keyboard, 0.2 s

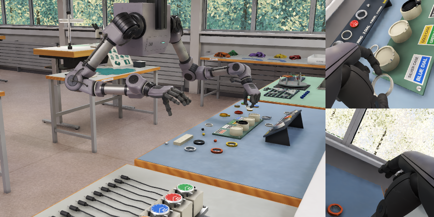R 69 373 1499, 59 78 -19, 61 -59 -53, 96, tips 15 -12 123, 26 105 124, 5 106 125, -16 106 122, -40 102 103. L 500 502 2027, 1 100 0, -37 0 93, 21, tips 15 -21 108, 23 -71 110, 5 -44 66, -12 -41 59, -27 -39 54. Base. Camera 563, 0 24 97, 100 -1 0

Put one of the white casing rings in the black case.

L> a17 s50 e8 x15
